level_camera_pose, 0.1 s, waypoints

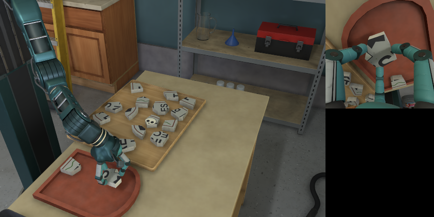R -192 812 748, 0 100 1, -99 0 -12, 54, tips 0 -36 152, 30 17 152, -31 18 152. Base. Camera 899, -1 59 81, 100 2 0
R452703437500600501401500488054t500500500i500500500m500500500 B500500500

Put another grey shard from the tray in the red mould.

R448705432500600500400500505040t500511497i487490496m513492496
